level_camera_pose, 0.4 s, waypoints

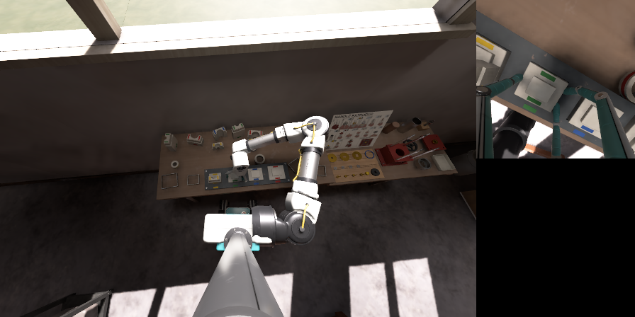R 9 1028 272, 0 100 1, 100 0 10, 72, tips 0 -82 198, 19 13 200, -19 13 199. Base. Camera 1058, 0 93 36, 100 0 0
R502757318500600501600500510072t500500500i500500500m500500500 B500500500

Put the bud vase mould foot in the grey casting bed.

R502757318500600501600500510105t500496502i521512502m479512502
